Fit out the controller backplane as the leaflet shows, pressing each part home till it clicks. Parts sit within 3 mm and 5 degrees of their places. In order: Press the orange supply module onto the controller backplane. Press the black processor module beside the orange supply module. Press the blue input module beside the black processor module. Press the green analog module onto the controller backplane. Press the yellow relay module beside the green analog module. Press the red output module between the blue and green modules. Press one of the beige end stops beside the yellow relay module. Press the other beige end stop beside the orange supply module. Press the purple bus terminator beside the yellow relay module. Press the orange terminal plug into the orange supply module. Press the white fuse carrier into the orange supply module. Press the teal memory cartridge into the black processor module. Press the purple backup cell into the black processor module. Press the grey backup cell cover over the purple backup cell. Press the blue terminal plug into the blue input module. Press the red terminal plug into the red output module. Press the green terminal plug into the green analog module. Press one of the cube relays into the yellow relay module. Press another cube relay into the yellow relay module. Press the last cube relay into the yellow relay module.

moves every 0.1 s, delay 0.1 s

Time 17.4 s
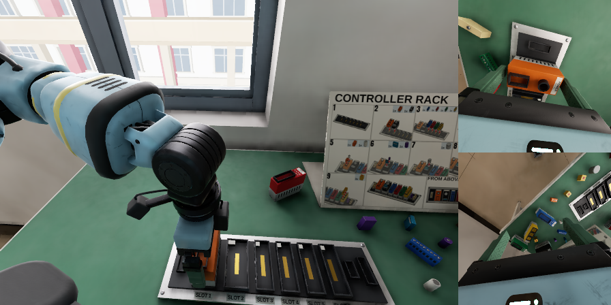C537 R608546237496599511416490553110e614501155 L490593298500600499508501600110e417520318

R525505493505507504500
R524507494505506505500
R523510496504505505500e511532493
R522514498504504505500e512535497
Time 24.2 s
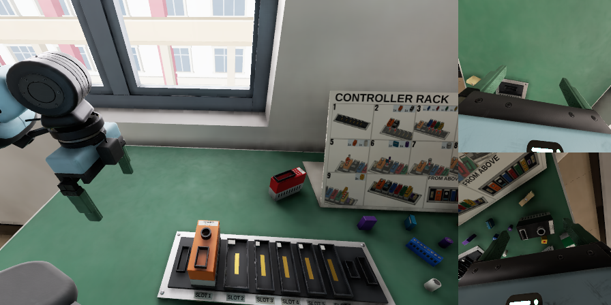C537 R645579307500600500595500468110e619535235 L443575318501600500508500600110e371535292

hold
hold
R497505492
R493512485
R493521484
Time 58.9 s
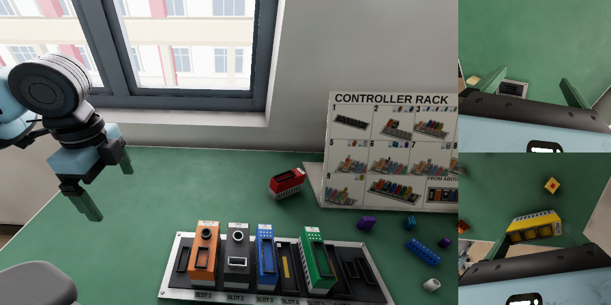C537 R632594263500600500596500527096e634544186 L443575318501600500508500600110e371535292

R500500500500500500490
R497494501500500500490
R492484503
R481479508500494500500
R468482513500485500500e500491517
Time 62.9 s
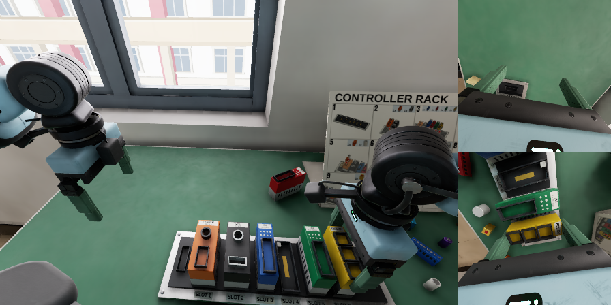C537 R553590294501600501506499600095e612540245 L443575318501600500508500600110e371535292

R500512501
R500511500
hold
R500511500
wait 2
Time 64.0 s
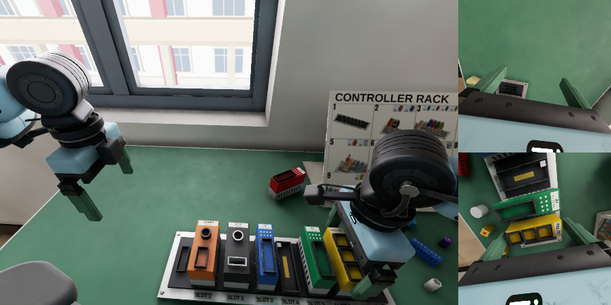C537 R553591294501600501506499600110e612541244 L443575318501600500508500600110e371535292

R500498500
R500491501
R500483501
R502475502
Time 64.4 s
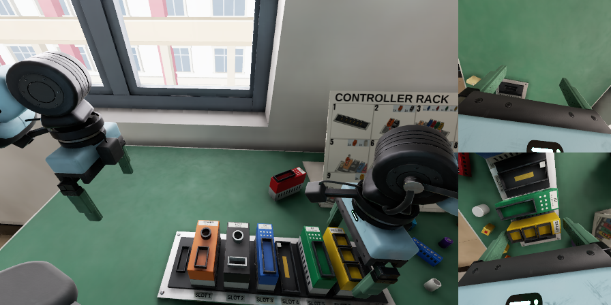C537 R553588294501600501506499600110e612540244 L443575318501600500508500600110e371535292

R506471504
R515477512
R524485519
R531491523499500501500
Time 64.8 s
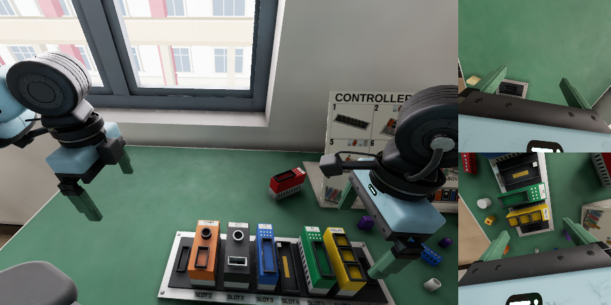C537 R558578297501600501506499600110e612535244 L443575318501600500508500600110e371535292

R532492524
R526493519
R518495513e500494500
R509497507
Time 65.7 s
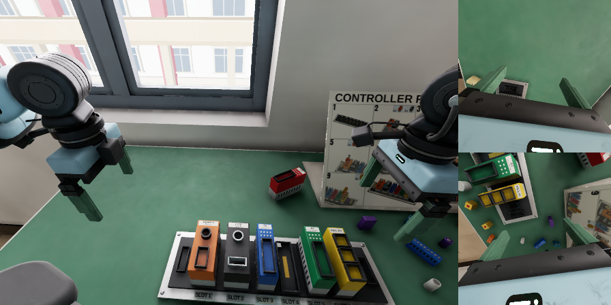C537 R571574307500600500506500600110e612533243 L443575318501600500508500600110e371535292

R500500500 B502499540
B502499553
B502499562
B503498566
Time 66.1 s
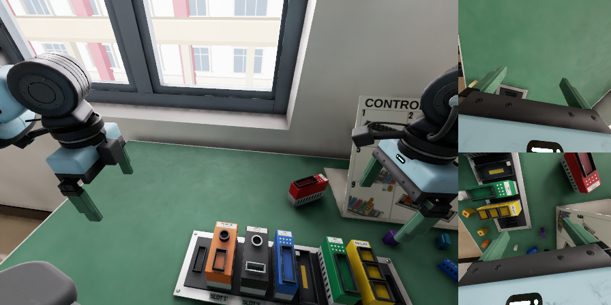C537 R571574307500600500506500600110e612533243 L443575318501600500508500600110e371535292

R500500500 B503498565
B502499560
B502499550
B502499537
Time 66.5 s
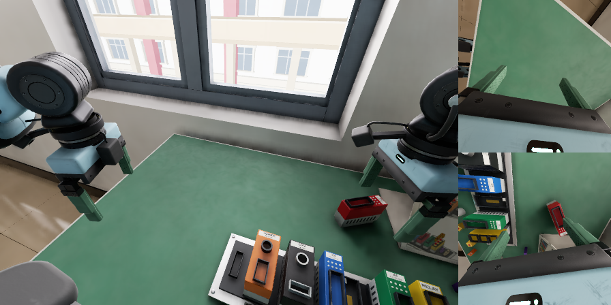C537 R571574307500600500506500600110e612533243 L443575318501600500508500600110e371535292

B501499521
hold
hold
hold
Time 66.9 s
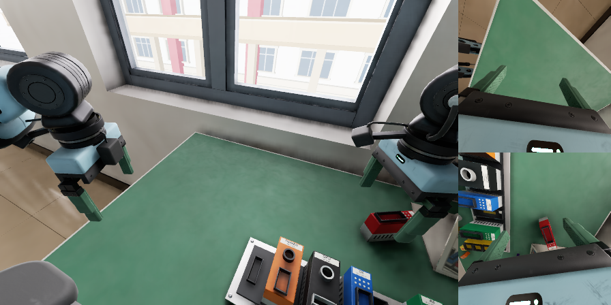C537 R571574307500600500506500600110e612533243 L443575318501600500508500600110e371535292

hold
R504493503
R508487505500502500500
R509489506500510500500
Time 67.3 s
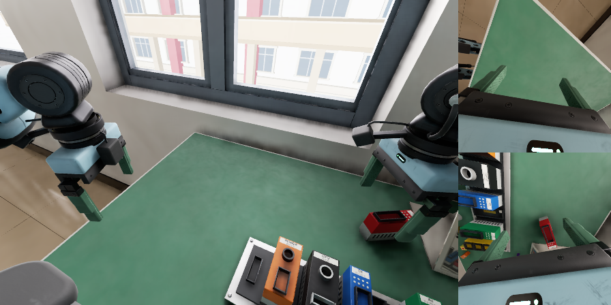C537 R572572308500600500507500600110e612532243 L443575318501600500508500600110e371535292

R508496505500519500500
R507500505500524500500
R508502506500526500500
R509503506500527499500
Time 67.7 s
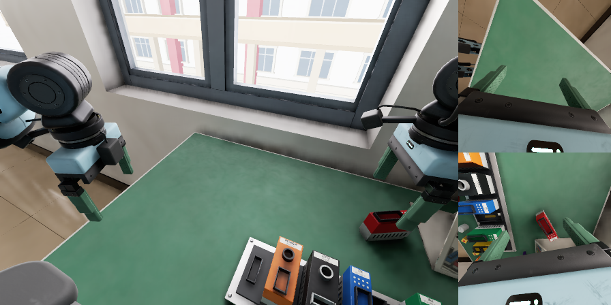C537 R575570310500600500531500595110e611531243 L443575318501600500508500600110e371535292

R510503507500527499500
R511504508500527500500
R512505508500527500500
R512505507500527500500
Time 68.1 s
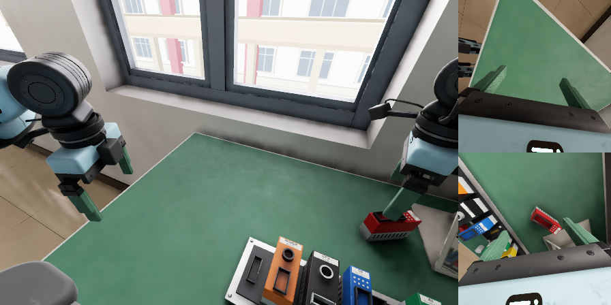C537 R580572313500600500567500575110e611531244 L443575318501600500508500600110e371535292

R511505506500527500500
R510505506500527500500e499499501
R509505506500527500500e498497502
R507504506500526500500
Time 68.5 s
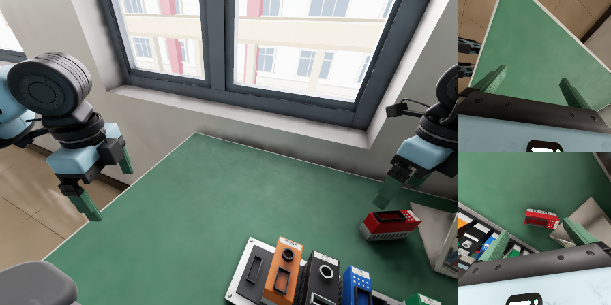C537 R585574316500600500591500541110e611532245 L443575318501600500508500600110e371535292

R507505505500523499500
R508506505500515499500
R509509505500508500500
R507509504
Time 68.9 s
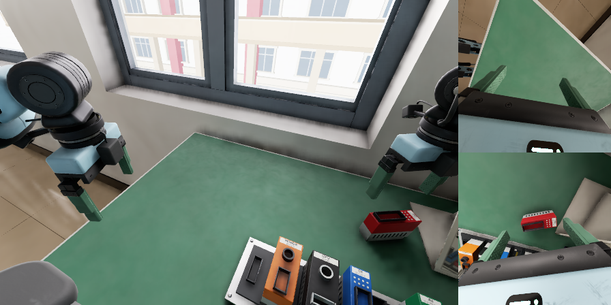C537 R588576319500600500600500509110e610532245 L443575318501600500508500600110e371535292

R503507502
hold
R500501500
hold
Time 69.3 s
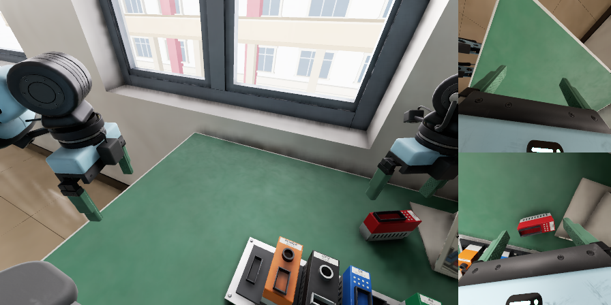C537 R590579320500600500600500506110e610534246 L443575318501600500508500600110e371535292

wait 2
R500505492
R500513485500499500500
R501521485
R500526488
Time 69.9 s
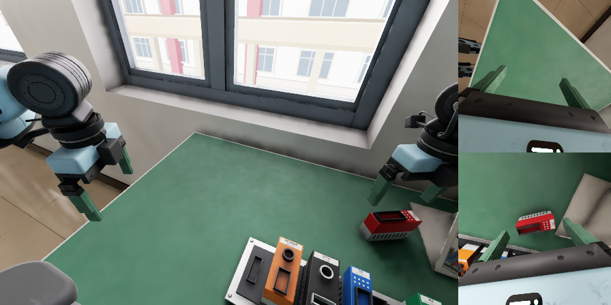C537 R590582316500600500600500507110e613535243 L443575318501600500508500600110e371535292

R499525493
R500519498
R500512500
R500506500
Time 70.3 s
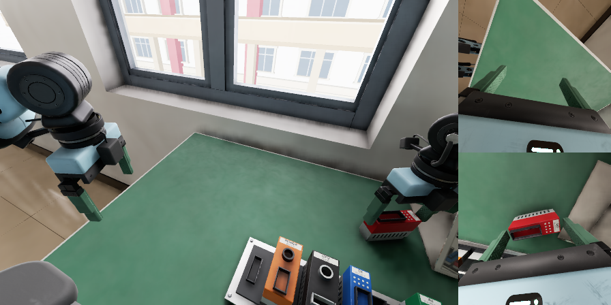C537 R590592313500600500600500507110e615540240 L443575318501600500508500600110e371535292

hold
R500501500
hold
hold
R500500500500500500460
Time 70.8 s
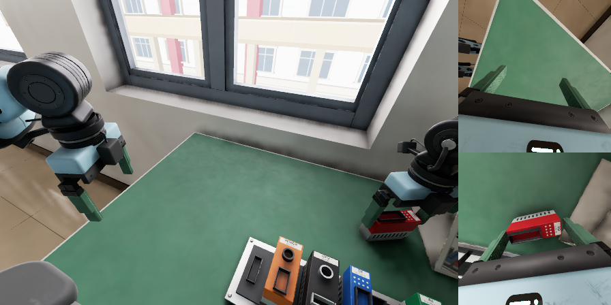C537 R590594313500600500600500507110e615541240 L443575318501600500508500600110e371535292

R500500500500500500460
R500500500500500500460
R500500500500500500490
R500498500500500500490
R500488500500500500490
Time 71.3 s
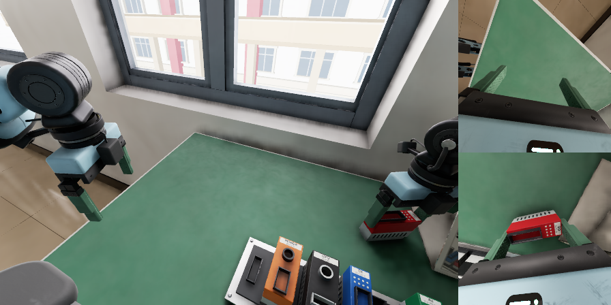C537 R590594313500600500600500507095e615541240 L443575318501600500508500600110e371535292

R499475500
R497461497
R495453493500499500500
R492460488499494500500
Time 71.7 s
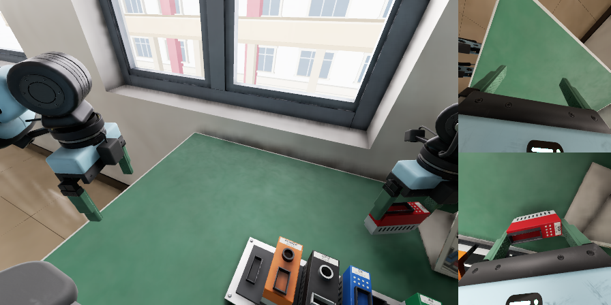C537 R589584313500600500600500507095e615536240 L443575318501600500508500600110e371535292

R489473484499489500500
R487484482500485500500
R487489481500483500500e506494490
R485494478500482500500e506494490
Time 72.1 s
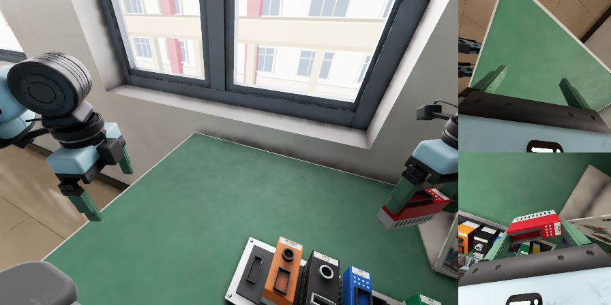C537 R585570306500600500597500522095e616531237 L443575318501600500508500600110e371535292

R484496476500482501500
R483498475499482501500
R483499475499482500500
R482500474500482500500
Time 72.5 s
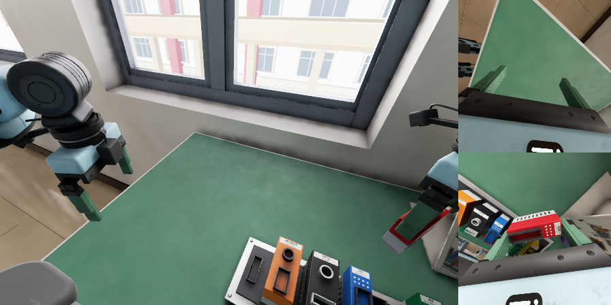C537 R578569296500600500588500548095e619529232 L443575318501600500508500600110e371535292

R482499474500482501500
R482499474500482501500
R482499474500482501500
R482500474499482500500
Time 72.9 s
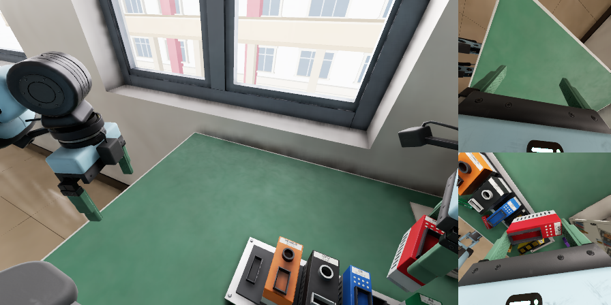C537 R569569283500600501568499573095e622530228 L443575318501600500508500600110e371535292

R483500475499482500500e501497497
R485501478500483500500
R488504482500486501500
R492518488499492501500
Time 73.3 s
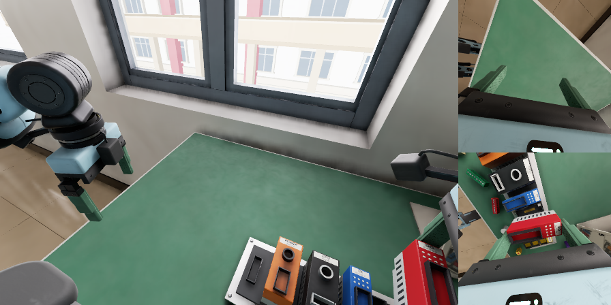C537 R563569274501600500549499587095e623530227 L443575318501600500508500600110e371535292

R496530494
R499532498500500500500
R500525500
R500517500
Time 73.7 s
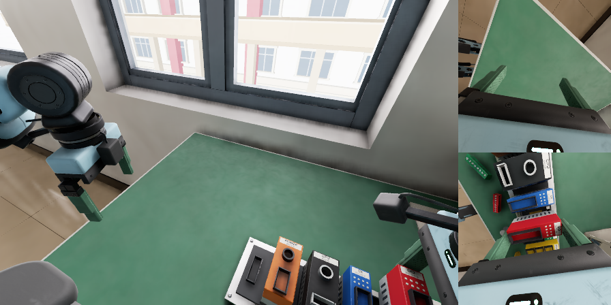C537 R561580270500600500543500590095e624536227 L443575318501600500508500600110e371535292

R500509500
R500503500
hold
hold
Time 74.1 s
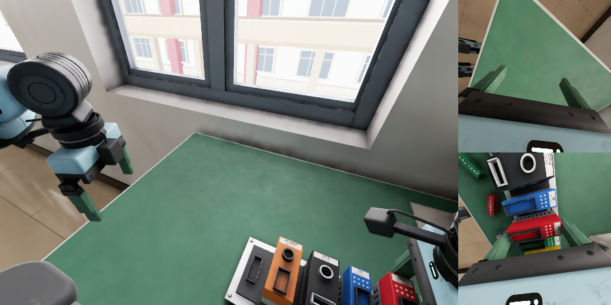C537 R561585271500600500543500590095e624538227 L443575318501600500508500600110e371535292

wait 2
R500501500
R500503500
R500504500501500499500e500499500
R500504501e500498500
R500504501
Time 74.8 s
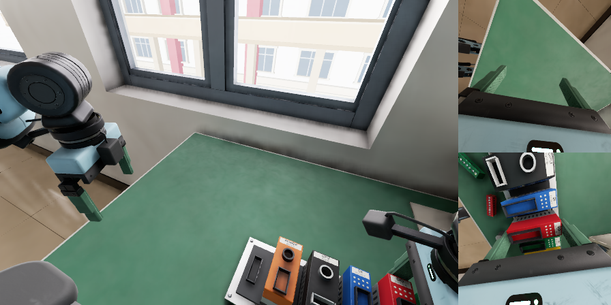C537 R561586271501600500543499590095e624539227 L443575318501600500508500600110e371535292

R501505500
R501505500
R500505500
R500505500
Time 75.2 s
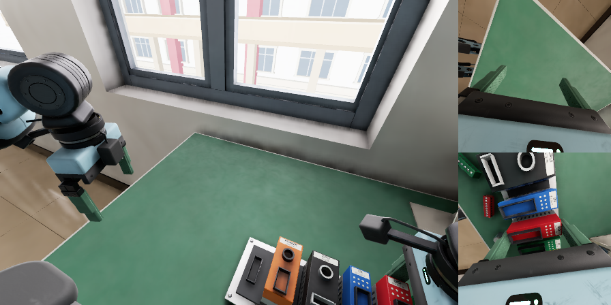C537 R561588271501600501543499590095e624539227 L443575318501600500508500600110e371535292

R500505500
R500506500
R500507500
R500508500
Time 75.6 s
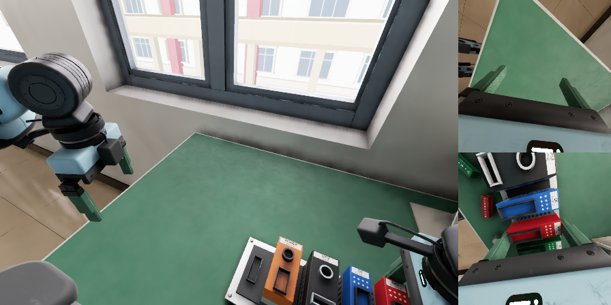C537 R561590271501600501543499590095e624540227 L443575318501600500508500600110e371535292

R500510500
R500511500
R500511500
R500511500
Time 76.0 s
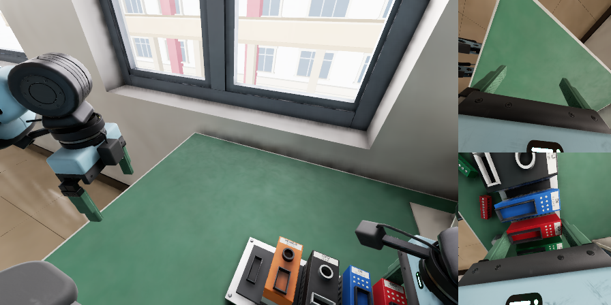C537 R561591271501600501543499590095e624541227 L443575318501600500508500600110e371535292

hold
R500500500
hold
hold
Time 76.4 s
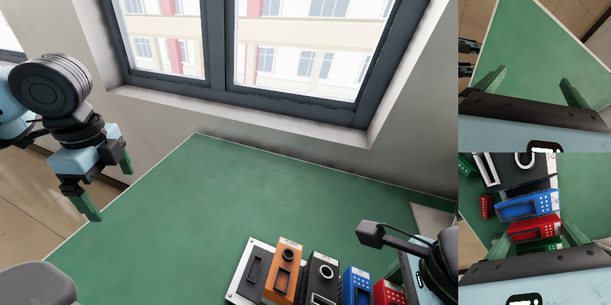C537 R561591271501600500543499590095e624541227 L443575318501600500508500600110e371535292

hold
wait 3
R500501500500500500515
hold
hold
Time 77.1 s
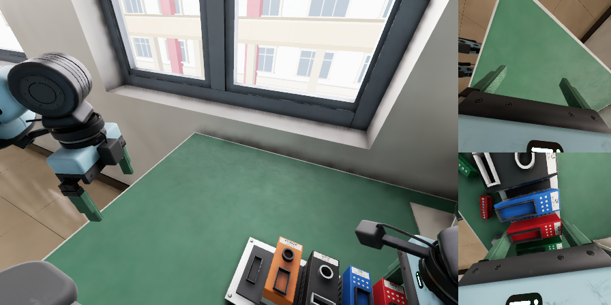C537 R561591271501600500543499590099e624541227 L443575318501600500508500600110e371535292

hold
R500498500
R500489500
R501479500501500500460
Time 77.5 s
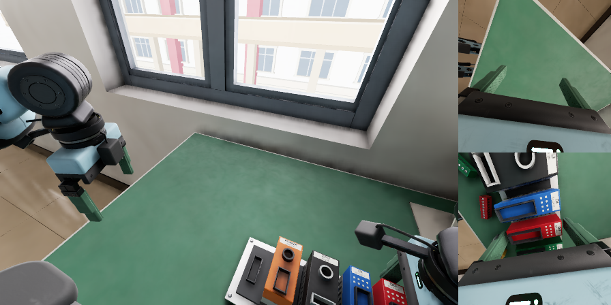C537 R561591271501600500543499590110e624541227 L443575318501600500508500600110e371535292

R504474499500502500460
R511474498500504500460
R527484495501509501500
R542494492501514502500
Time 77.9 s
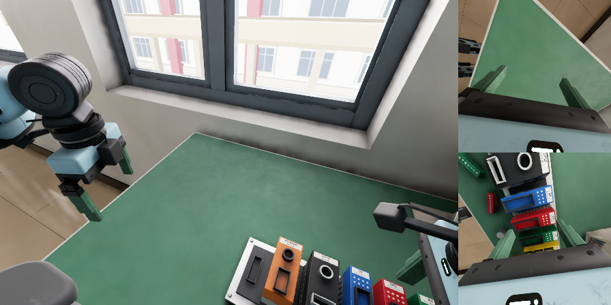C537 R563581270501600501545499589077e625537225 L443575318501600500508500600110e371535292

R549500490501517502500e517503453
R551500490501517502500
R551500491502517502500
R551501491502517502500
